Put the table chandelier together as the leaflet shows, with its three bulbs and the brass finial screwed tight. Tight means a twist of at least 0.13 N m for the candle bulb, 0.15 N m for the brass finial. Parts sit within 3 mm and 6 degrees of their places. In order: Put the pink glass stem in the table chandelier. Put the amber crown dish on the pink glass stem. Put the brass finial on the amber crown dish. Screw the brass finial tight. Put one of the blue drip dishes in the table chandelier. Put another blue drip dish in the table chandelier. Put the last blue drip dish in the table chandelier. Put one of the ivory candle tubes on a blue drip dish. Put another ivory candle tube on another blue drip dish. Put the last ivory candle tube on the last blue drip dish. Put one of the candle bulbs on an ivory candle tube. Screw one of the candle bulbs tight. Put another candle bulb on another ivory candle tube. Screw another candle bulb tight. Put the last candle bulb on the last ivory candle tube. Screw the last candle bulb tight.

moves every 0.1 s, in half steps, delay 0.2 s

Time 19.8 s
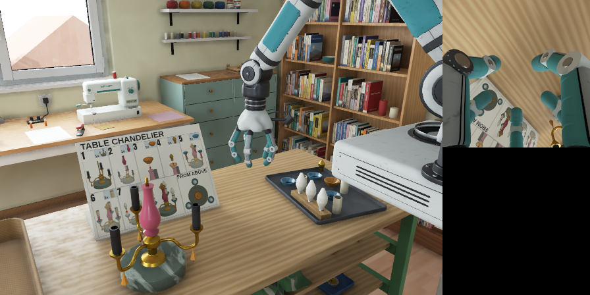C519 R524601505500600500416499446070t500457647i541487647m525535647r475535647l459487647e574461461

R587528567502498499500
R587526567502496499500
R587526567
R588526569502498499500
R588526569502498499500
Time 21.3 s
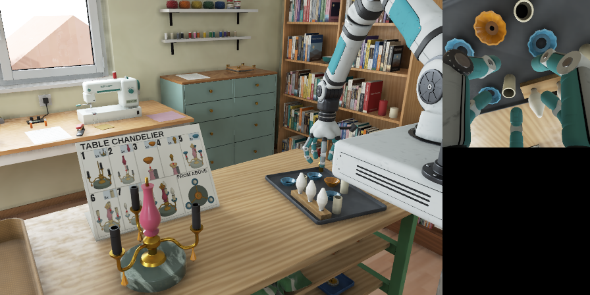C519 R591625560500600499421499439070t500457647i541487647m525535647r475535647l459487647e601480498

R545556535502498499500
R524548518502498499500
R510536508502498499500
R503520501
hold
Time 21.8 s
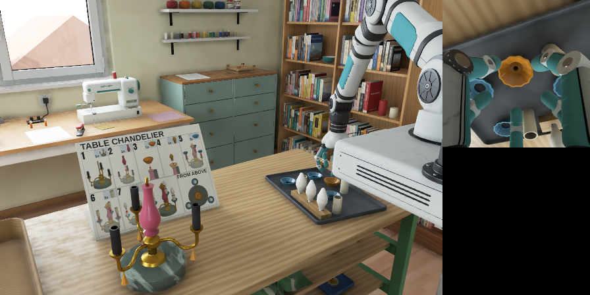C519 R604639570500600500422499437070t500457647i541487647m525535647r475535647l459487647e608495508

hold
hold
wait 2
R498498497
hold
hold
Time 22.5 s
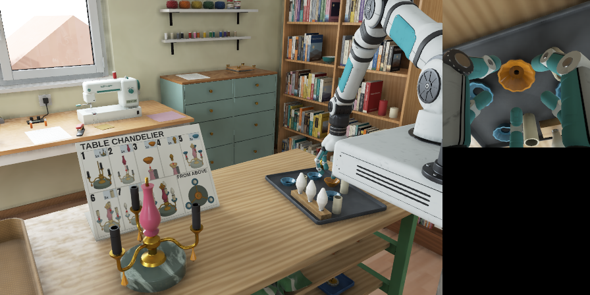C519 R604641571500600500422500437070t500457647i541487647m525535647r475535647l459487647e608497509

R499498498
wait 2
R502508499500498500500
R500518500500496500500
R499530498500496500500
R499534498500496500500t500502500i498501500m499498500r501498500l502501500
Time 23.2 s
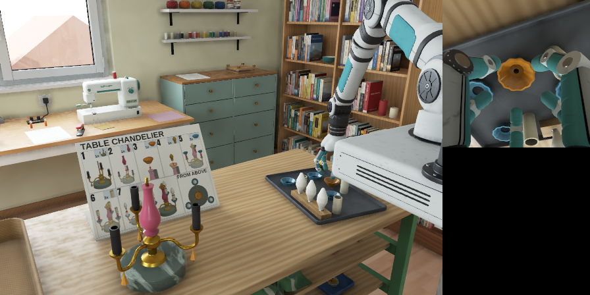C519 R604642570500600500423500437070t500457647i541487647m525535647r475535647l459487647e608497509

R501530497t500503499i496501499m498497499r502497499l503501499
R501520497t500508498i489504497m493490497r507490497l511503497
R501510497t500501500i499500500m499499500r500499500l501500500
Rt500505499i494502499m496494499r504494499l506502499
Rt500498501i504499502m503504502r498503502l496499502
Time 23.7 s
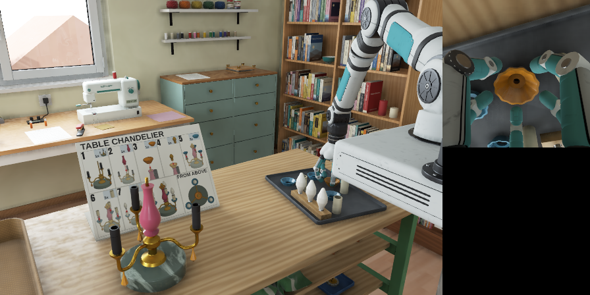C519 R603649570500600500424500434062t500460646i537488646m523531646r477532646l463488646e608503512

Rt500500501i500500501m500500501r500500501l499500501
Rt500502501i501499501m501501501r501499501
Rt500505500r503496500
Rt500503500i499500500m499499500r501499500
Rt500504499i492503498m495493498r504495498l507502499
Rt500510496i484506494m490486494r509488494l516505495
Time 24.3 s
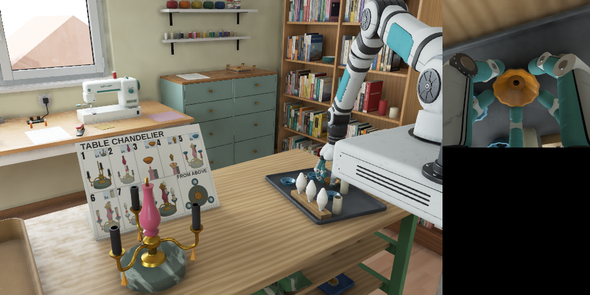C519 R603650570500600500424500435056t500464647i536488647m522530647r479528647l464488646e608504512

Rt500516493i477508490m486481490r513481490l522507491
Rt500516493m487482490r513482490
hold
Ri480507491l520506491
hold
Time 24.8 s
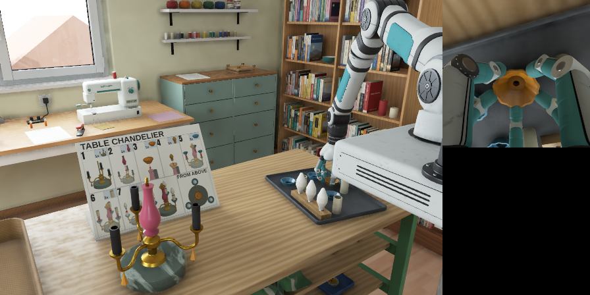C519 R603650570500600500424500435050t500466646i532489646m519527646r481526646l468490646e608504512

hold
R501478497
R498456497
R488436489
R477424477
R459420465
R443426452
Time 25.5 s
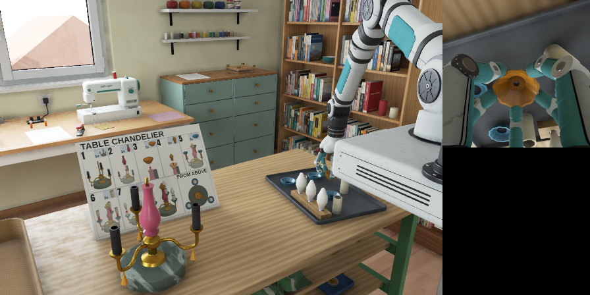C519 R602640569500600500424500435050t500466646i532489646m519527646r481526646l468490646e607497509

R431438441m489482491
R426448437
R421456433
R418462433
R418466433
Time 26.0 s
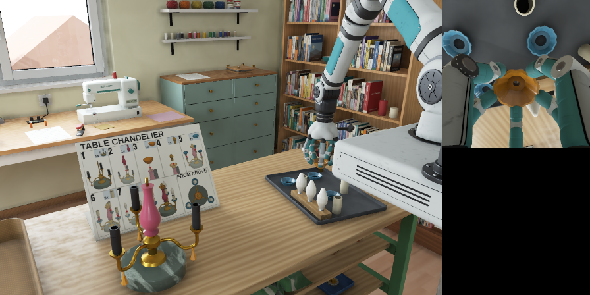C519 R585623555500600501424501435050t500466646i532489646m519527646r481526646l468490646e599480497

R419468431
R419468431
R419468431
R419468431
R421468433
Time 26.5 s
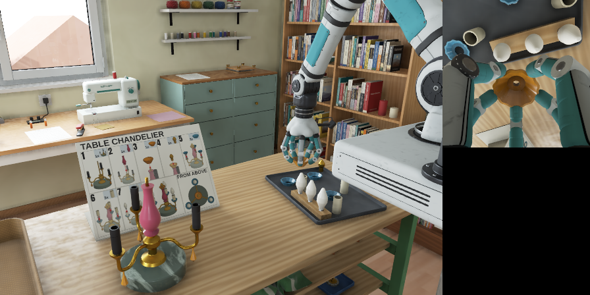C519 R563615537501600501424501435050t500466646i532489646m519527646r481526646l468490646e589470485

R421468433
R419468431
R419468431
R419468434
R421468433
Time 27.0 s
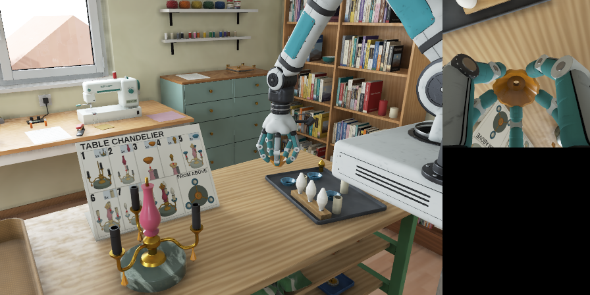C519 R540607519501600501424501435050t500466646i532489646m519527646r481526646l468490646e580464471

R419468434
R421468433
R421468433
R421468433
R421468433
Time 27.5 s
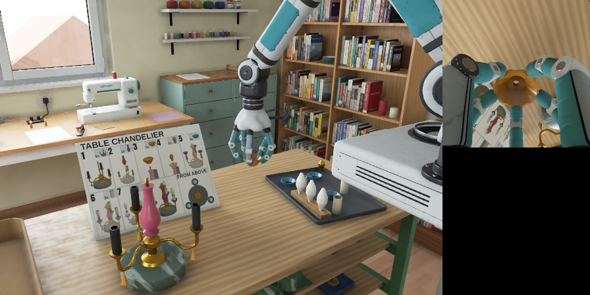C519 R518599501501600501424501435050t500466646i532489646m519527646r481526646l468490646e574461460

R421468433
R421468433
R421468433
R419468431
R419468431
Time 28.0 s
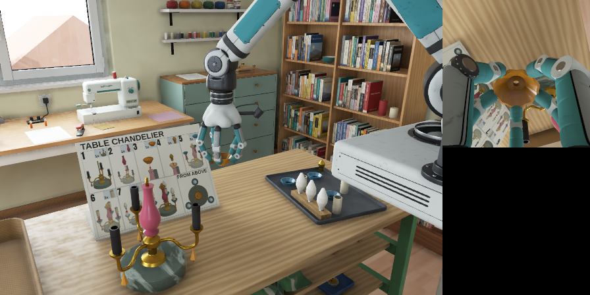C519 R496591483501600501424501435050t500466646i532489646m519527646r481526646l468490646e567462451

R421468433
R421468433
R421470433
R419472431
R422476432
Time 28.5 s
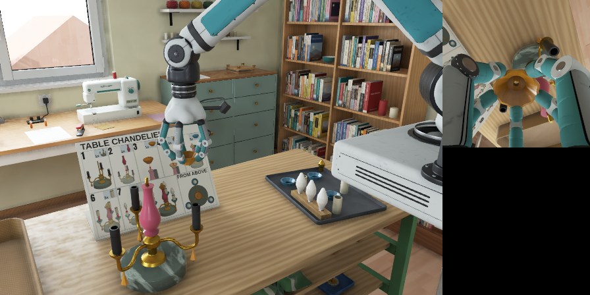C519 R474583465501600500424501435050t500466646i532489646m519527646r481526646l468490646e559466444

R430486439m490481491l520505491
R441498448
R462512465
R480518482
R497514495
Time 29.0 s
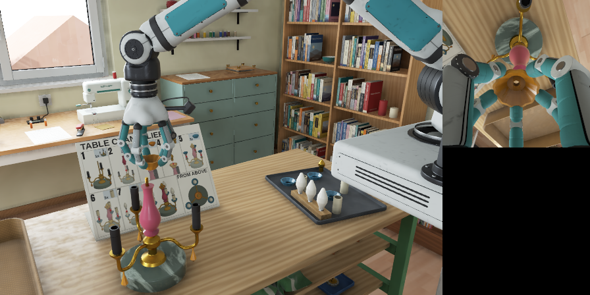C519 R454580449501600500424501435050t500466646i532489646m520527646r481526646l468490646e548475438

hold
hold
hold
hold
hold
hold
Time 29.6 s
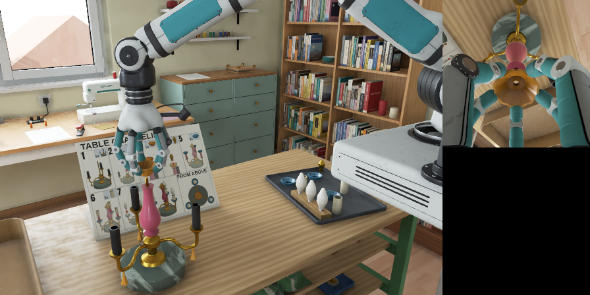C519 R453583448500600500424500435050t500466646i532489646m520527646r481526646l468490646e546478437

R504496499
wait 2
R504498499
hold
R504500499i480508491m489482491r511482491l521504491
R504504499
R504506499
R502508499
R502508499
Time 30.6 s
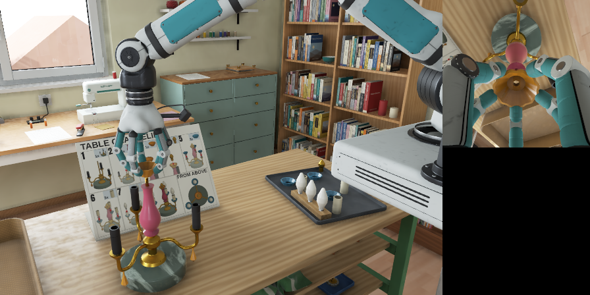C519 R453583448500600500424500435050t500466646i532489646m519527646r481526646l468489646e546478437

R504508499
R504506499
hold
hold
hold
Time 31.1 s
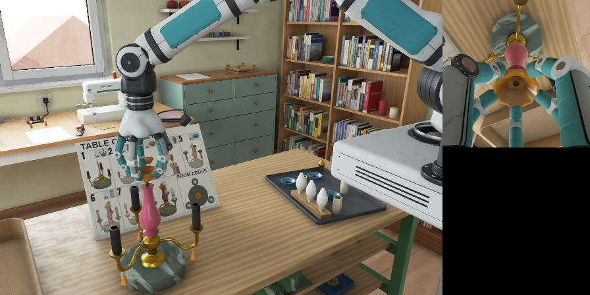C519 R453586449500600500424500435050t500466646i532489646m519527646r480526646l468489646e545479437

R503504498
R503512498
R504514499
R503512501
R503508501
R503506498t500511495i484506493m492486494r509487494l516504493
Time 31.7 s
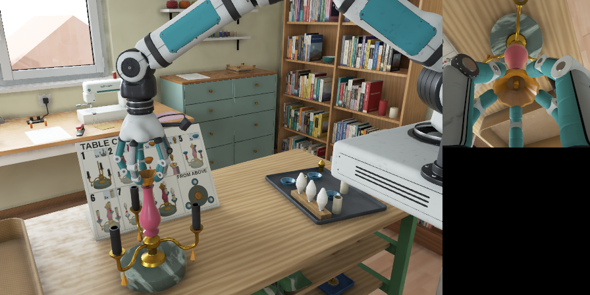C519 R453589448500600500424500435050t500466646i532489646m519527646r480526646l468489646e544480437

Rt500504498i494502498m497495498r503496498l506501498
Rt500499500i501500500m500501500r499500500l499500500
hold
Rm501500500r500501500
Rt500499500i501500500m501500500r500501500l500499500
Rt500497500i503499500m502502500r499502500l498499500
Rt500496500i504499500m503503500r498503500l496498500
Rm502503500
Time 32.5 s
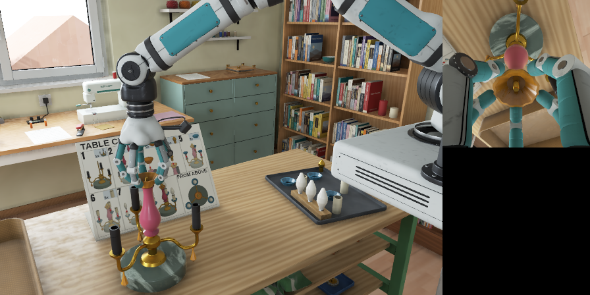C519 R453590448500600500424500435055t500464646i534488646m521529646r479528646l466489646e544480437

Rm502502500r498503500l498500500
Rt500499500l499500500
Ri501500500m501501500r499502500
hold
Rl499500500
hold
R503494501
R504478502
R510462508t500501500i499500500m499499500r501499500
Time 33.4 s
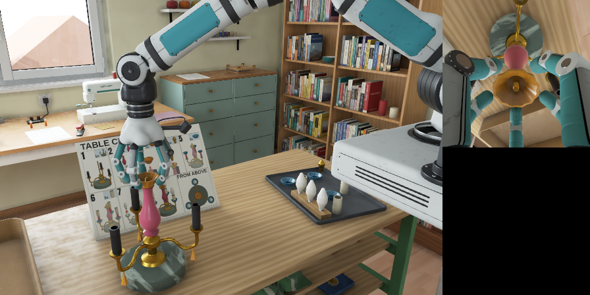C519 R453590448500600500424500435065t500460646i538487646m524533646r476533646l462487646e544480437

R529456524t500504500i496502500m497496500r503496500l504501500
R550462546t500508500i493503500m495494500r505494500l507502500
R567478566t500510500i490503500m494492500r506492500l510503500
R576496576t500502500i499500500m500499500r500499500l501501500
R578512580t500504499i493502498m496494498r504494498l506502498
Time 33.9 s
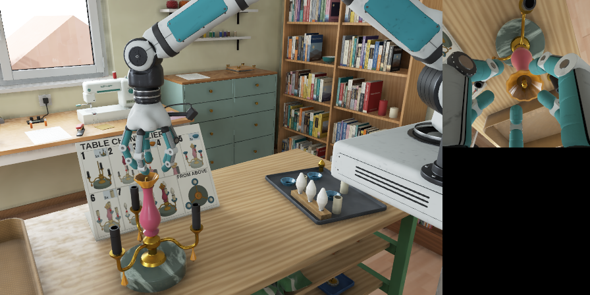C519 R458582454500600500424500435057t500464646i535489646m521530646r479530646l464488646e549474439

R577518578t500501500i499500500m500499500r500499500l500500501
R579522577t500504501i497501501m498497501r502497501l503501501
R579522577i498501501m499498501r501498501l502501501
R580524579t500502499i497501499m498498499r502498499l503501499
R578524580t500509496i488504495m492490495r508490495l513504495
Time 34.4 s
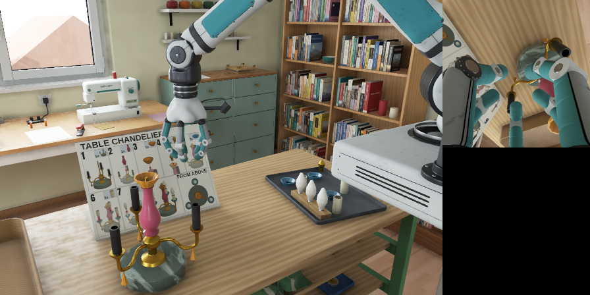C519 R478585475500600500424500435045t500470646i529490646m518525646r482525646l470490646e559466447

R577526578t500501500i499500500m499500500r501500500l502500500
R577524578t500498501l499500501
R579524577
R579524577m502502501r498502501
R577524578
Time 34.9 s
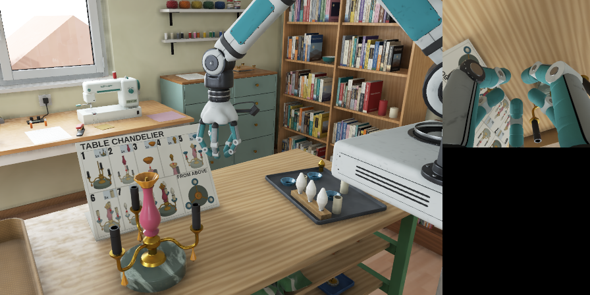C519 R498593496500600500424500435035t500474646i524492645m515521645r485521645l476492645e566464456

R579524577
R577524578
R579524577
R577524578
R577524578
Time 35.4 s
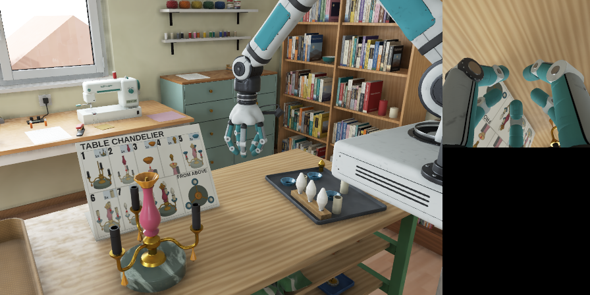C519 R518600517500600499424500435040t500472646i526491646m516523646r484523646l473492646e572466467

R577524578
R577524578502498499500
R579526577
R579524577
R577524578
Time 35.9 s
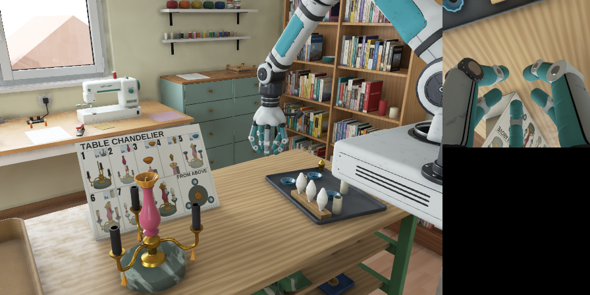C519 R539607538500600499425500434040t500472646i526491646m516523646r484523646l473492646e579471480

R577524578
R577526578
R577524578
R577524578
R577524578
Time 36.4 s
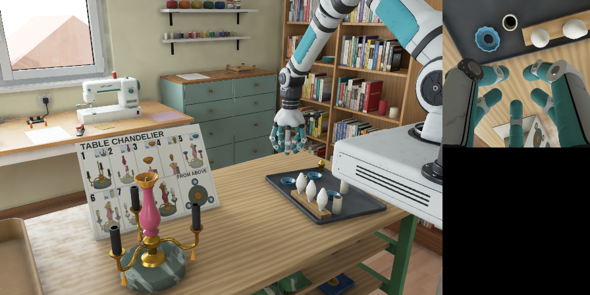C519 R559614559500600500425500434040t500472646i526491646m516523646r484523646l473492646e587479493

R579526577
R577524578
R576526576
R576528576
R576530576
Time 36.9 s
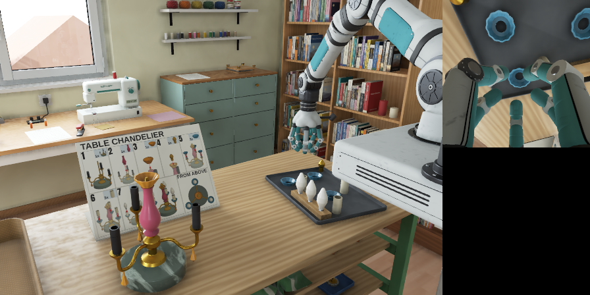C519 R579621581500600499425500434040t500472646i526491646m516523646r484523646l473492646e597492505

R572532574
R563536564
R551540550503500501500
R531538532
R515532514
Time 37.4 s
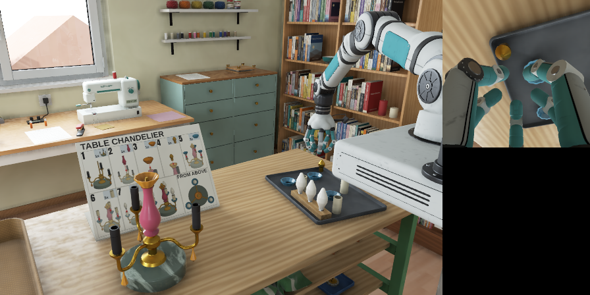C519 R598630601500600499425500434040t500472646i526491646m516523646r484523646l473492646e606514514

R505516504
R502504499
hold
hold
hold
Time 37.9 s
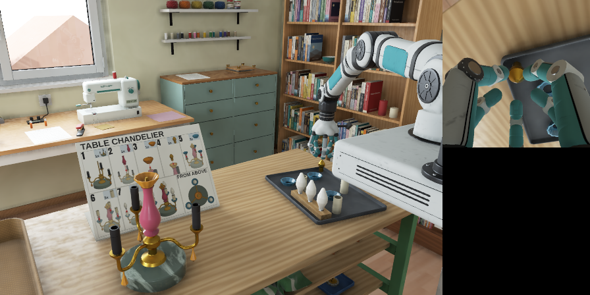C519 R603637606500600500425500434040t500472646i526491646m516523646r484523646l473492646e609524516

hold
R498498497
hold
R498496497
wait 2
R501506497
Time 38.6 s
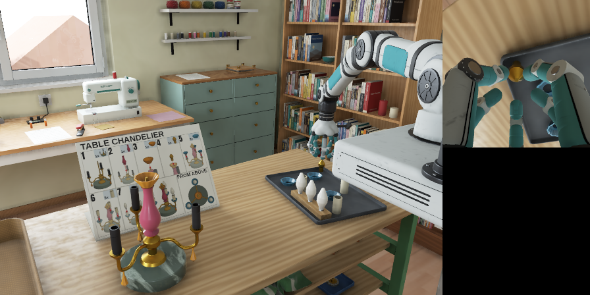C519 R602637605500600500425500434040t500472646i526491646m516523646r484523646l473492646e608524516

R501514497
R501524497
R501530497
R501532497
R499528498t500501500i499500500m499499500r501499500l501500500
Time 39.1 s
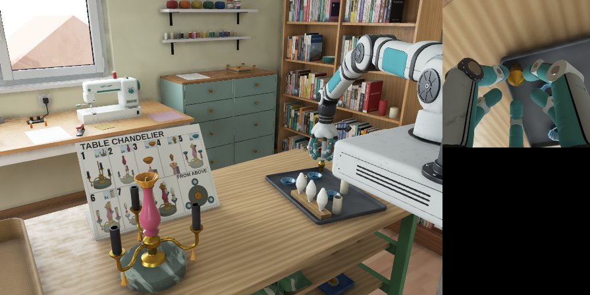C519 R602641605500600500425500434040t500472646i526491646m516523646r484523646l473492646e608526517

R499520498m500499500r500499500
R501514497t500505498i493502497m496494497r504494497l506502497
R501506497t500501500i500501500m500499500r500499500l500500501
Ri499501500m499499500r501500500l501500500
Rt500505498i493503497m495494497r505494497l507502497
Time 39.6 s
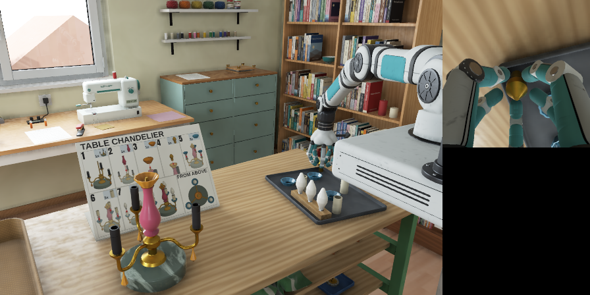C519 R602647606500600500425500434034t500475645i523492645m515520645r485520645l476492645e608533517

Rt500500501i501499501m500501501r500501501l500500501
Rt500502501i499500501m499499501r501499501l502501501
Rt500501501i504498502m500500502r500500502l500500502
Rt500504501m499498501r501498501l503501501
Rt500505500m498497500r502497500l504501500
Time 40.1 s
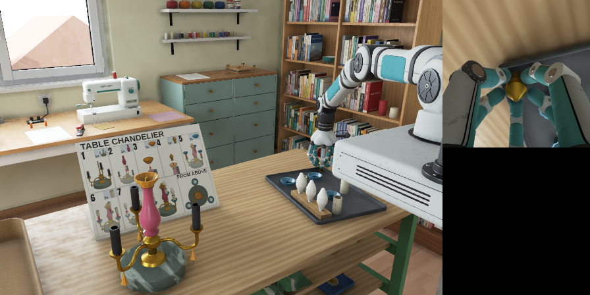C519 R602647605500600500425500434031t500476646i522493646m513519646r487519646l478493646e608533517

Rt500502500m499498500r501498500l502501500
Rt500505497i492503497m496494496r504494496l507502496
Rt500510494i483506492m491487491r509488492l515505491
Rt500515491i478507488m487482487r512483488l520506487
Ri483506490
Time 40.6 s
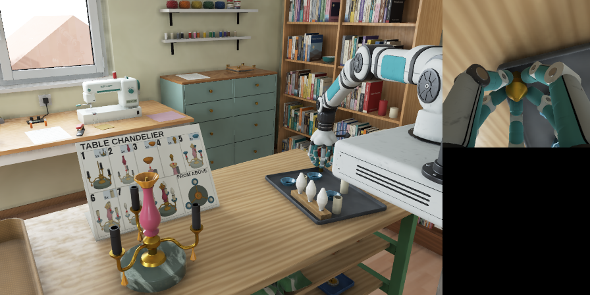C519 R602647605500600500425500434023t500480646i521493645m512516646r489515645l482494646e608533517

Rr511485489l518506489
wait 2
R501478497
R498456494500498500500
R489432488500494500500
R479422476500488500500
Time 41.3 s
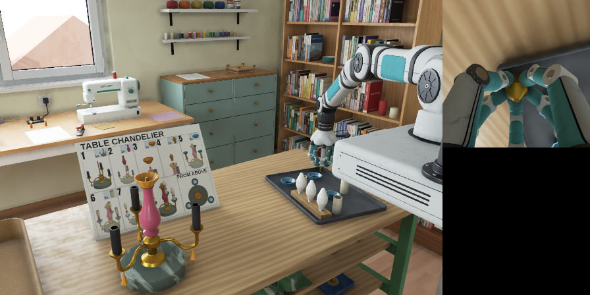C519 R602646605500600500425500434021t500481645i519494644m511515645r489515645l483495645e608532517

R462420458500480500500
R449426443500474500500
R438438431499472498500
R433448427499472498500
R428458423498472501500
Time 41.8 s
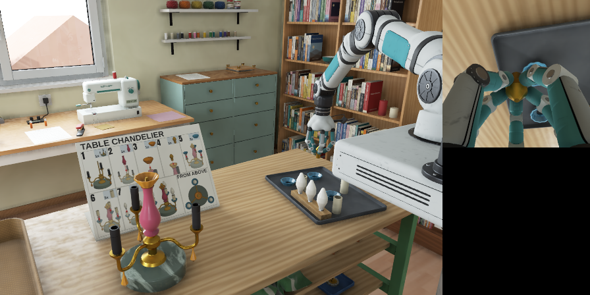C519 R595628597500600501435501424021t500481645i519494644m511515645r489515645l483495645e604508513

R428464423498472501500
R429470420498472501500i483505490
R427470421498472501500
R427470421500472500500
R427470421500472500500
